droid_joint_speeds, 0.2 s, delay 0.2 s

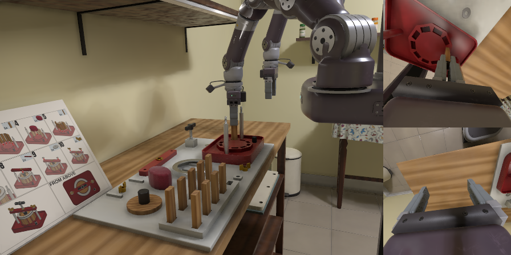R joints 43 23 21 108 0 28 -43, 323 -433 1029, 0 0 -100, 0 100 0, 94. L joints -42 48 13 83 0 36 -120, 404 -123 967, 0 0 -100, 31 -95 0, 11. Torso joints 815. Base. Camera 80 936 1222, 42 -88 -24, -91 -42 -5

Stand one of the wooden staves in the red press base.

[0.00, 0.01, 0.00, -0.02, 0.00, 0.01, 0.01, 0.00, 0.00, 0.06, 0.01, -0.04, 0.00, -0.02, 0.00, 1.00, -0.001, 0.000, 0.000, 0.00]
